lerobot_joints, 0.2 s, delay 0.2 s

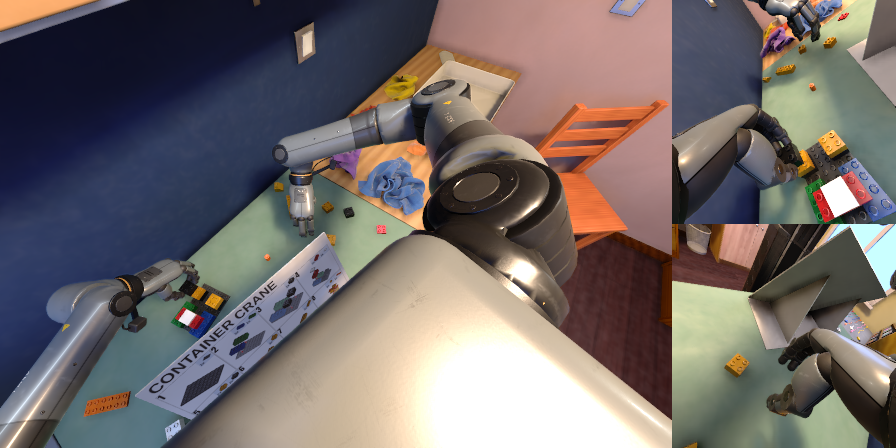R joints 50 62 -75 91 114 -73 -109, 445 -239 91, 0 0 -100, -72 69 1, 49, tips 17 14 124, 27 80 125, 6 80 125, -13 40 66. L joints 22 50 -47 104 64 -48 -24, 508 133 91, -1 1 -100, -43 90 1, 27, tips 16 -23 123, 25 -67 124, 6 -67 124, -13 -42 57. Torso joints 779. Base. Camera 101 -45 737, 38 -34 -86, -66 -75 0
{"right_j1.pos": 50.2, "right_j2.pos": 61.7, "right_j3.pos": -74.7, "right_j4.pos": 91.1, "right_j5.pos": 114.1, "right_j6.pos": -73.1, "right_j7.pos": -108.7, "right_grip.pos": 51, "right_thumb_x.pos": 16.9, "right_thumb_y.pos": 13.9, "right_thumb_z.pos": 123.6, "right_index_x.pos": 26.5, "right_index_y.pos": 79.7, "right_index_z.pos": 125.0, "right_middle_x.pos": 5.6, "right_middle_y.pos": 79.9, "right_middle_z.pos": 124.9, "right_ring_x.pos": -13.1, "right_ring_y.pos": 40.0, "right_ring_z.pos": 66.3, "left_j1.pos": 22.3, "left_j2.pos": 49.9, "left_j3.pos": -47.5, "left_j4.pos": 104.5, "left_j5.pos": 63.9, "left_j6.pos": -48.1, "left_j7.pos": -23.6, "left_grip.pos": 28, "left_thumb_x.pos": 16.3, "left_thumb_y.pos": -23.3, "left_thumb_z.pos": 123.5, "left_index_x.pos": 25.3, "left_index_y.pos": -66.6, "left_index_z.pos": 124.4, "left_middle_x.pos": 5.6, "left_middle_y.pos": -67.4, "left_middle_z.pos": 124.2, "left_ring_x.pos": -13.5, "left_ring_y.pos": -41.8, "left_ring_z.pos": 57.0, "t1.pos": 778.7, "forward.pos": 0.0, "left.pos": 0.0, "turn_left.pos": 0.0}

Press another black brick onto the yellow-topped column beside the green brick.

{"right_j1.pos": 50.2, "right_j2.pos": 61.7, "right_j3.pos": -74.7, "right_j4.pos": 91.1, "right_j5.pos": 114.1, "right_j6.pos": -73.1, "right_j7.pos": -108.7, "right_grip.pos": 51, "right_thumb_x.pos": 17.0, "right_thumb_y.pos": 13.6, "right_thumb_z.pos": 123.6, "right_index_x.pos": 26.3, "right_index_y.pos": 80.0, "right_index_z.pos": 125.0, "right_middle_x.pos": 5.6, "right_middle_y.pos": 79.9, "right_middle_z.pos": 124.8, "right_ring_x.pos": -13.1, "right_ring_y.pos": 39.9, "right_ring_z.pos": 66.4, "left_j1.pos": 21.9, "left_j2.pos": 49.3, "left_j3.pos": -47.9, "left_j4.pos": 103.2, "left_j5.pos": 63.8, "left_j6.pos": -47.0, "left_j7.pos": -24.7, "left_grip.pos": 13, "left_thumb_x.pos": 17.3, "left_thumb_y.pos": -34.9, "left_thumb_z.pos": 120.9, "left_index_x.pos": 25.3, "left_index_y.pos": -60.6, "left_index_z.pos": 122.9, "left_middle_x.pos": 5.6, "left_middle_y.pos": -62.6, "left_middle_z.pos": 122.6, "left_ring_x.pos": -13.2, "left_ring_y.pos": -41.0, "left_ring_z.pos": 57.4, "t1.pos": 778.7, "forward.pos": 0.1, "left.pos": 0.0, "turn_left.pos": 0.0}
